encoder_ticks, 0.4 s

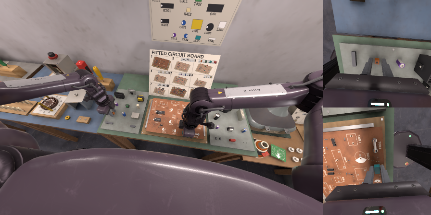R joints 91 29 -113 121 -70 -11 89, 336 -87 47, 0 0 -100, -100 0 0, 19. L joints 92 72 -119 104 -64 -6 30, 405 375 17, 0 0 -100, 100 -1 0, 27. Torso joints 747. Base. Camera 123 12 630, 51 8 -85, 15 -99 0
3078,2383,763,3420,1253,1919,3061,19,3097,2863,696,3230,1325,1985,2394,27,747,0,0,2048

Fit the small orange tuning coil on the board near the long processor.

3078,2382,764,3420,1252,1919,3062,25,3097,2864,696,3230,1325,1985,2394,8,747,0,0,2048
